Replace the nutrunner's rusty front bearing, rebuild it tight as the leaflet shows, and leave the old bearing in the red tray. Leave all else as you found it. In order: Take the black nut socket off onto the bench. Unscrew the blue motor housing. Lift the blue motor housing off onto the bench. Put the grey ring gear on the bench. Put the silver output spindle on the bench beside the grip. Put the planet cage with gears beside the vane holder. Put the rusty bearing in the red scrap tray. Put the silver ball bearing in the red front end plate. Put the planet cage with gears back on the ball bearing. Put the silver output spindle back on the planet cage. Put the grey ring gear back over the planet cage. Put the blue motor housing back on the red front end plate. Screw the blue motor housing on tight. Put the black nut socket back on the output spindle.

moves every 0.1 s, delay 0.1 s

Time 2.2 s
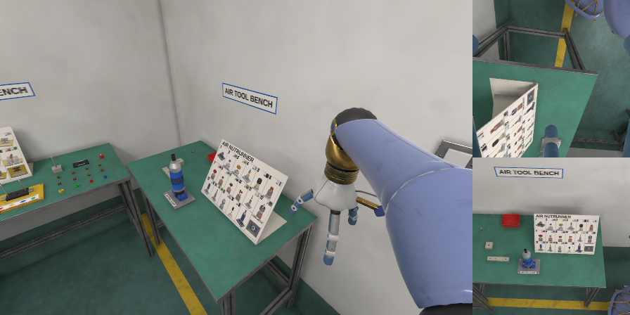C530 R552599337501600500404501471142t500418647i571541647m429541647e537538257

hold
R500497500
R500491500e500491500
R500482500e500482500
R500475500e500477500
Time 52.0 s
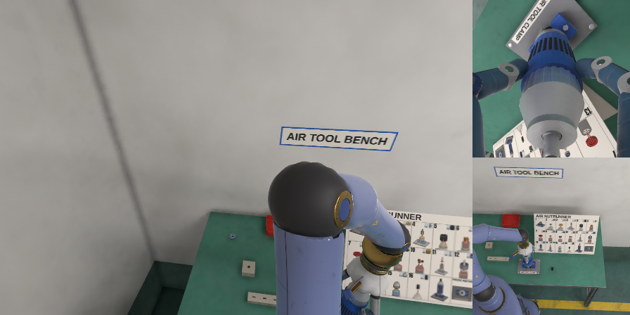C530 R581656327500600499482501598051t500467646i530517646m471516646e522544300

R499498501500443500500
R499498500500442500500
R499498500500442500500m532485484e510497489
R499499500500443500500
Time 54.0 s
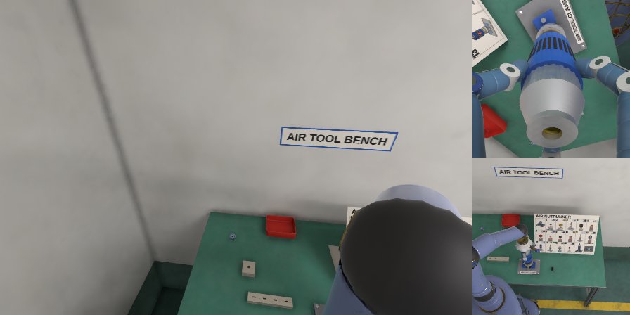C530 R582640327501600501409501459048t500468646i529516646m474516645e533538276

R502441501500514501500
R509443503500514500500
R518447506499514500500
R532460512499514501500
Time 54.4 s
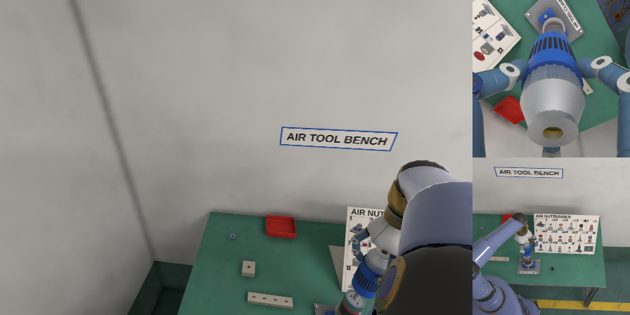C530 R584617327501600501403502477049t500467646i530517646m473516646e535538264

R543476517500514501500
R548498520500514500500t500526489i468480483m531482483
R545516518500514499500
R536535514500515499500e511518554
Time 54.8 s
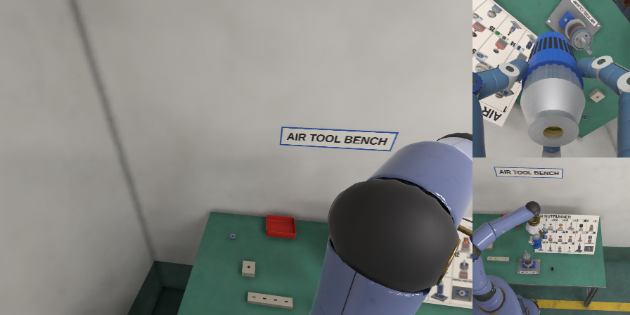C530 R599609333500600500400500495051t500467646i530518647m473516646e534539284

R526549510500515499500e511518543
R517555506500514499500e510516533
R511556503500514499500e509514527
R508556501501515499500e509515525
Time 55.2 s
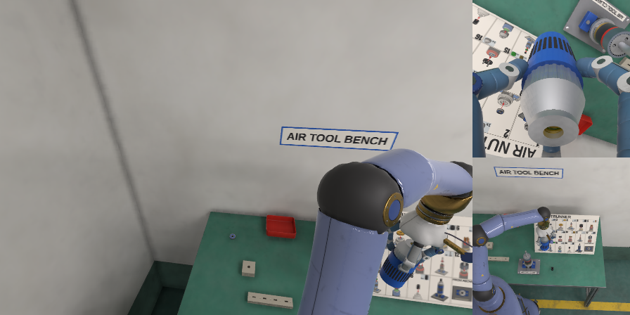C530 R611630338500600499402500518051t500467646i530518647m473516646e539547304

R505556502501515499500
R504557501500515499500
R503556501500514499500
R502551501500514499500e511521523
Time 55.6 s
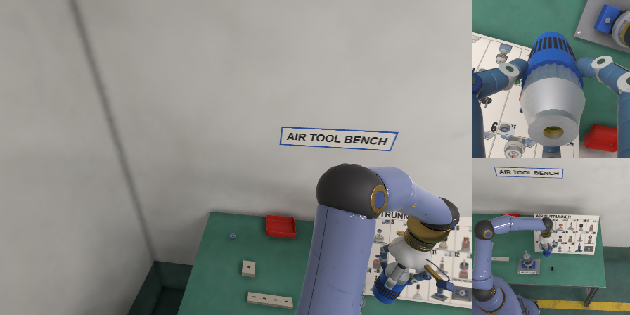C530 R614654339500600499407500538051t500467646i530518647m473517646e544554315

R501546500500515499500e510521522
R500534499500515500500e507516516
R499523498501513500500i468479482e505511510
R499512498501508499500
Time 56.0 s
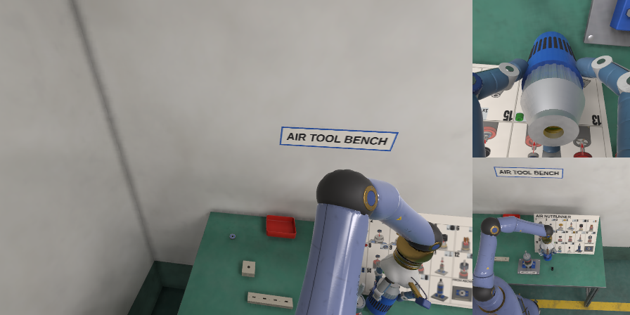C530 R614671339500600499417501556051t500467646i530518647m473517646e548563324

R498507499
hold
hold
hold
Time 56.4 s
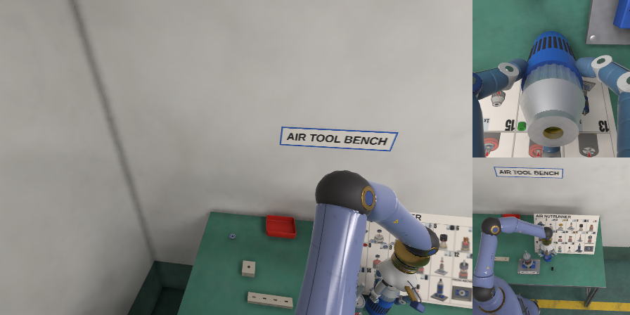C530 R614674339501600500420501560051t500466646i530517647m473516646e549564325

R499502500t500514496i483489494m517490494
R500501500t500501500i499500500m501500500
Rt500499500i501500500m499500500
R499499499t500499500i501501500m499501500
R499489499t500498500i501500500m499501500
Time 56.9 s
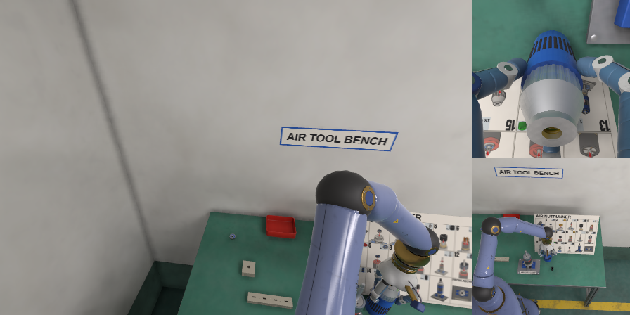C530 R615674339501600500420501560054t500465647i532518647m471517647e549564325

R499477499t500498500i502501500m499501500
R499462499t500495500i504502500m494503500
R498453498t500496500i503502500
R497447497m496502500e484481482
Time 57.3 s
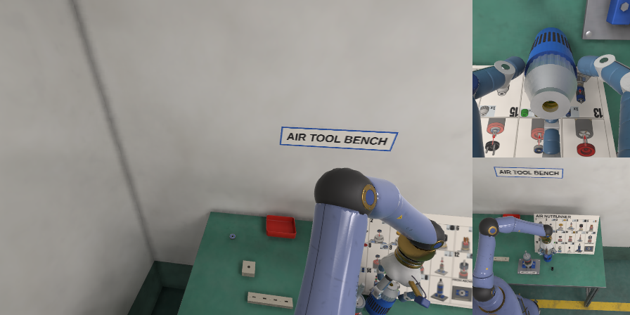C530 R614667339501600500420501560058t500462647i533519647m469518647e546560322

R495445497
R492447498499500501500
R489449498
R479456494
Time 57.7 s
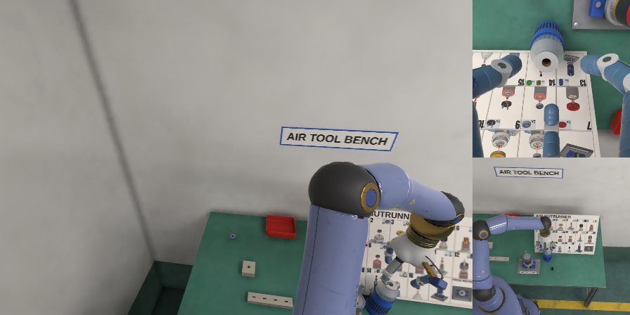C530 R612643338501600500420501560066t500459647i535520647m465521647e540552313

R469462490e476479464
R459476486e475478454
R452489484e483478440
R451505482
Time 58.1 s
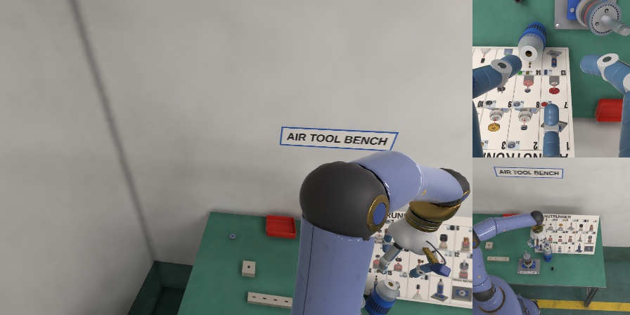C530 R600628334501600500420501560066t500459647i535520647m465521647e531543297

R456518482
R469534488
R482544495
R491547500e469505556
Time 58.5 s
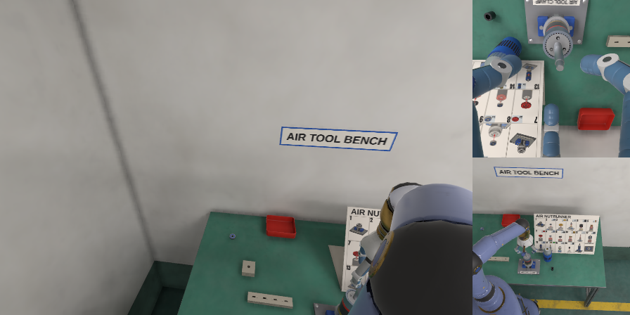C530 R583635328501600500420500560066t500459647i535520647m465521647e536538271

R498546500e479510557
R502537497e492510542
R502526498
R500515500
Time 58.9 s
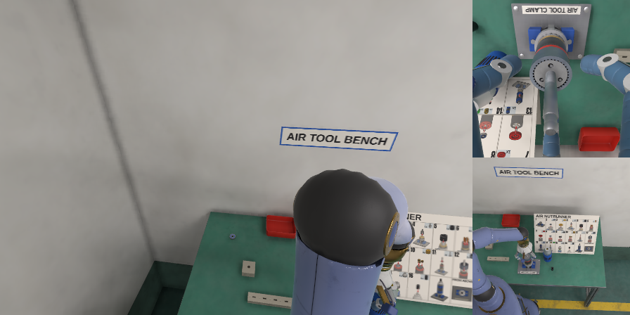C530 R581653327500600499420501560066t500459647i535520647m465521647e527541292

R500509500
R500504501
hold
hold
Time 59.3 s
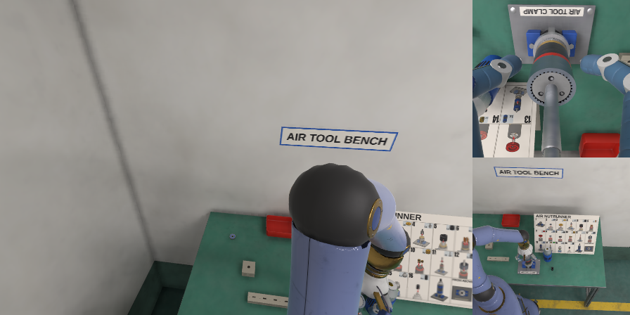C530 R581658327500600499420501560066t500459647i535520647m465521647e527543296

hold
Rt500506500i495497500m505497500
Rt500511500i490494500m510494500
Rt500512500i489494500m511494500
Rt500506500i495497500m505497500
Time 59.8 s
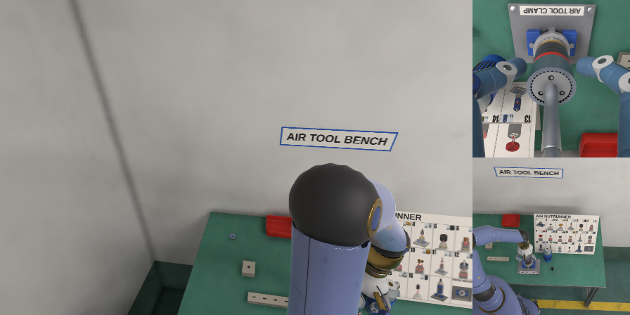C530 R581658327500600499420501560051t500467647i529517647m471517647e527542296

R500499500t500506499i493496498m507496498
Rt500511496i486492494m514492494
Rt500517493i479488490m521487490
R500499500500499500500
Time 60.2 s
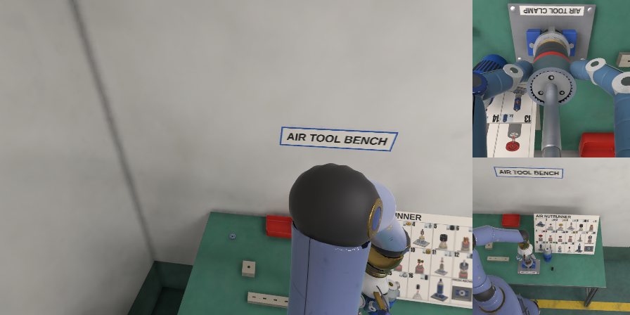C530 R581658327500600499420501560042t500471646i525514646m475515646e527542296

R500493500
R500487500
R499482500
R500478499
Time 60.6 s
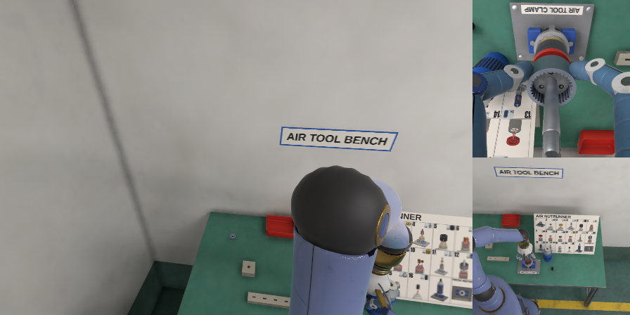C530 R581654327500600499419501559041t500472646i525514646m475515646e527541294

R500466499
R499456500
R497449505e533496439
R496448514e524501461
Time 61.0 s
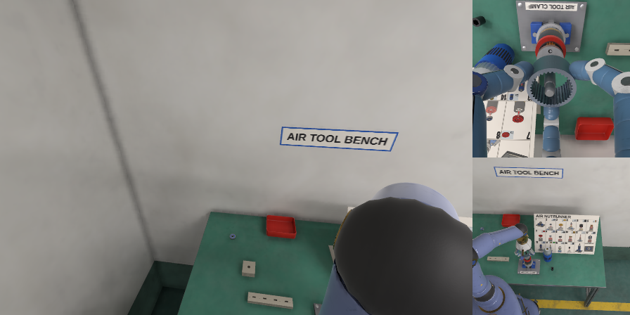C530 R581639327501600500419501559041t500472646i525514646m475515646e532538276

R490457530
R483473544
R481494550
R483513548
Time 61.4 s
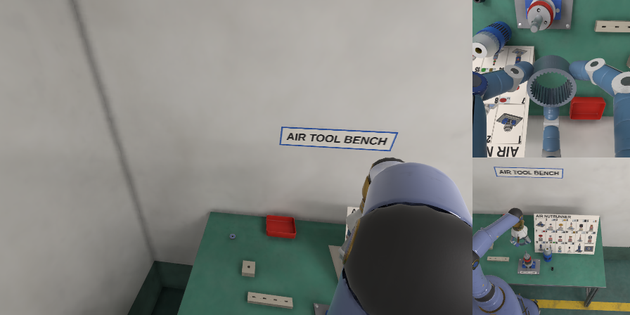C530 R576624340501600499419501559041t500472646i525514646m475515646e533538274

R489534539
R494549528501501500500
R497557519
R498560514
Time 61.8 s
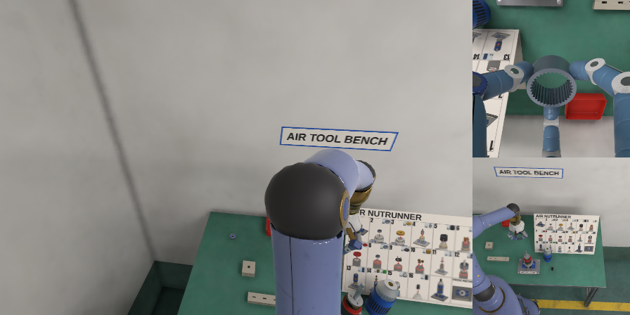C530 R572639355501600498420501560041t500472646i525514646m475515646e521544299

R499559509e500521538
R500558504e502521535
R501557502e506522532
R501556500e510523530
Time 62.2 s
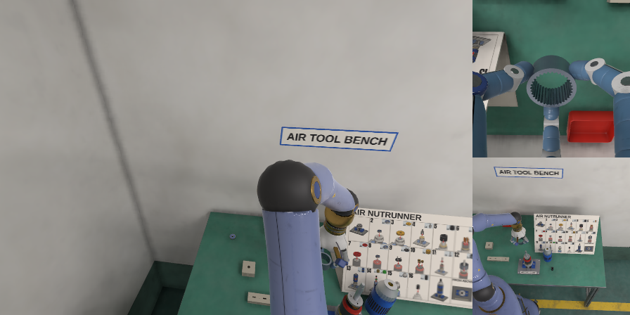C530 R572664358500600499420501560041t500472646i525514646m475515646e520553315

R500555500i480490491e511524528
R499550501e511523526
R498539501
R499527500
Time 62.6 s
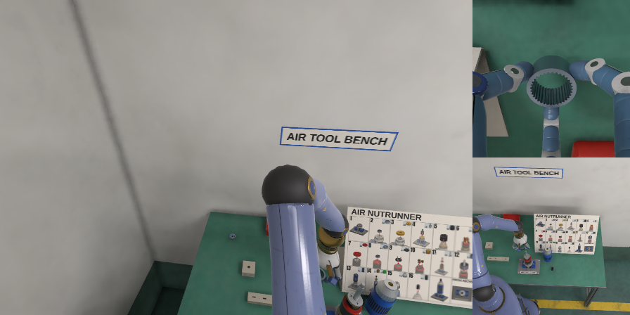C530 R572685359501600499420501560041t500472646i525514646m475515646e524563327

R499516499
R499508499
hold
R500501500
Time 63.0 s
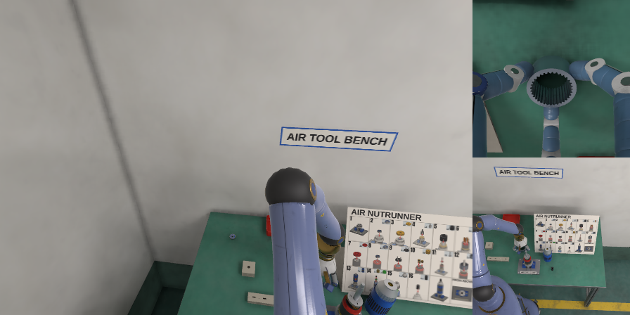C530 R571691359501600499420501560041t500472646i525514646m475515646e526567331

R500500500
hold
Rt500514495i481491492m519490492
Rt500505499i488495497m512493496
Rt500484506i509507505m491505505
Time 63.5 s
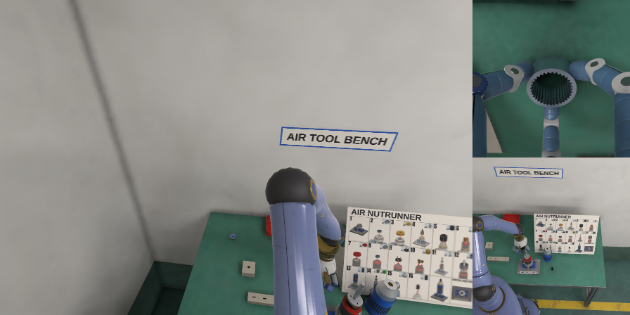C530 R571692359501600499420501560041t500472646i525514646m475515646e526567331

Rt500462505i533520504m468518504
Rt500454500i537521502m463522502
Rt500463496i533518497m468519497
Rt500480495i521511495m479512495
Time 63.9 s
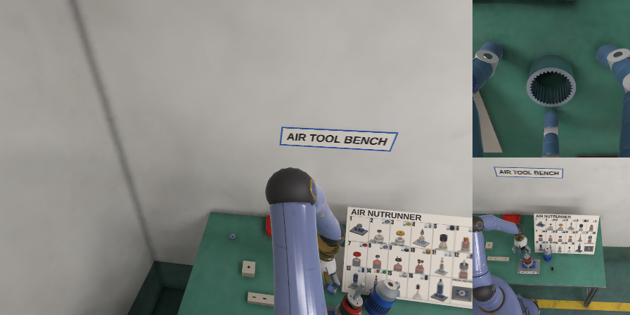C530 R571691359501600499420501560115t500432650i555532651m444532651e526567331

Ri512507496
Rt500497499
hold
R500497500t500507500i498499500m502499500
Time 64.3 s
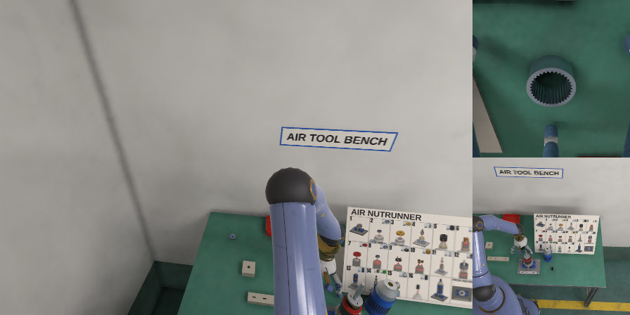C530 R571691359501600499420501560142t500418647i570541647m430541647e526567331

R500487501t500513500i492495500m507496500
R499474501i490494500m509495500
R499459501t500509499i491495499m509495499
R498449500t500506499i491495499m508495499e486477474
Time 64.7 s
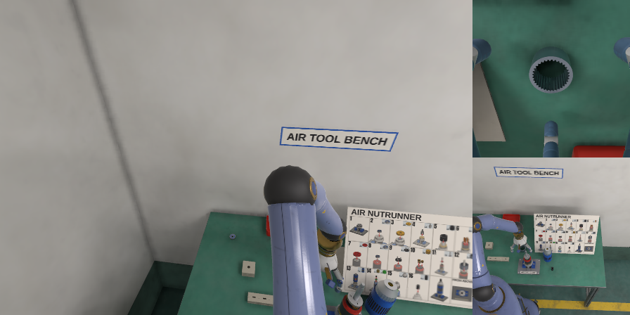C530 R571686359501600500420501560129t500429647i563536647m436537647e525564328

R499445499t500505500i490494500m509495500e487477472
R501444498t500504500i489494500m510494500e491478470
R502444496t500505500i489494500m510494500e495479470
R502444494t500507500i489494500m510495500e497480468
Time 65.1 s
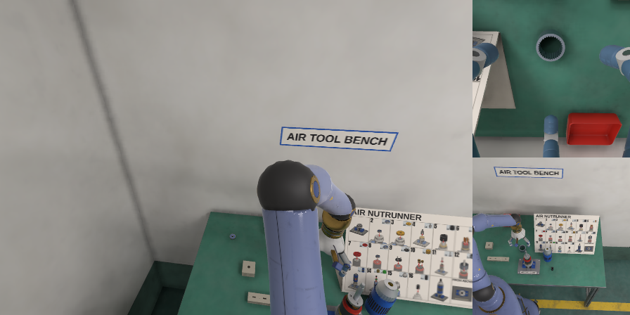C530 R571661359501600500420501560104t500437647i550529647m449530647e520554316

R504446489t500508500i489494500m510494500e501481467
R507447484t500508500i490494495m510494498e505482464
R509451475t500508500i490494491m510494494e509482458
R509458466t500508500i490494487m510494490
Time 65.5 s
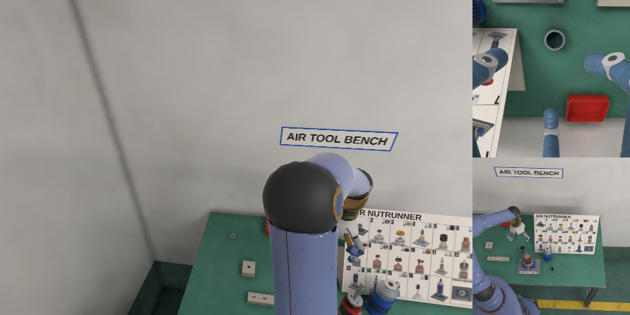C530 R573639354501600500420501560078t500447647i536521644m461523646e520545302

R511475455t500509499i490494490m511494488
R513493450t500511494i490494495m510494492
R515514452t500512490i491494498m510495495
R514529461499499501500t500513488i495497500m508495499
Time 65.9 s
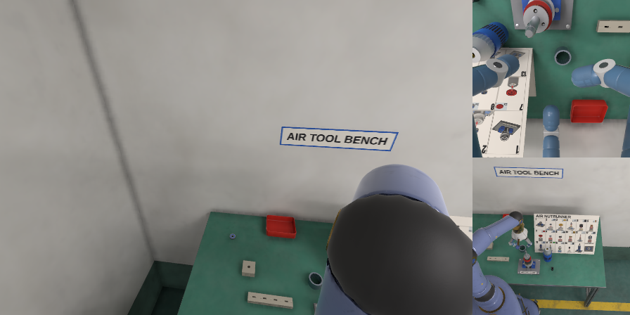C530 R578631336501600501420500560050t500459643i524514633m474515634e531538277

R507540478t500511492i496498500m505497499
R503543493t500509496m503498500
R502537500t500506499
R502528499t500505499
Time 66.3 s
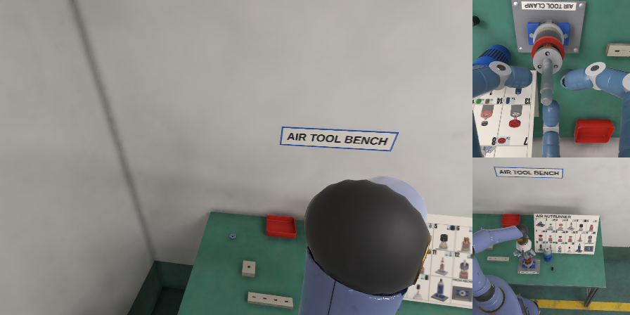C530 R581647327500600499419500559032t500473633i519511633m480511633e529539283

R501517498500500499500t500502500
R500510500t500503500
R500504501t500502500
hold
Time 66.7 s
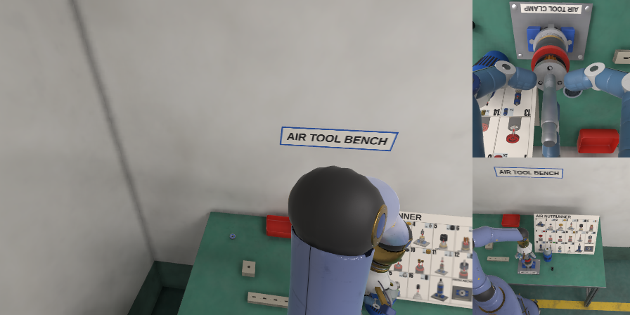C530 R581654327500600499419501559029t500477633i519511633m481511633e526541293

R500500499
hold
Rt500503500i497498500m503498500
Rt500505500i496497500m505497500
R501500499i496497500
